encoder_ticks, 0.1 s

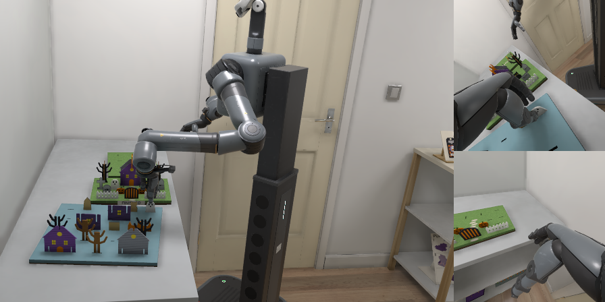R joints 26 72 -59 114 -135 27 -108, 430 -109 78, -10 52 -85, 99 2 -10, 96, tips 17 -13 122, 29 106 123, 6 107 125, -18 107 121. L joints -52 28 41 116 92 -87 -89, 141 490 77, 1 -3 -100, -58 81 -3, 21, tips 16 -28 123, 25 -65 125, 6 -65 125, -13 -40 67. Torso joints 807. Base. Camera -810 1639 764, 47 -82 -32, -85 -52 9
2343,2863,1377,3349,513,2354,823,96,17,-13,122,29,106,123,6,107,125,-18,107,121,1455,2364,2520,3368,3091,1062,1037,21,16,-28,123,25,-65,125,6,-65,125,-13,-40,67,807,0,0,2048

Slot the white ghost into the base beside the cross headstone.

2343,2863,1377,3349,512,2355,823,96,17,-13,122,29,106,124,6,107,125,-18,107,121,1456,2365,2519,3367,3089,1063,1037,21,16,-28,123,25,-66,125,6,-66,125,-13,-40,66,807,0,0,2048
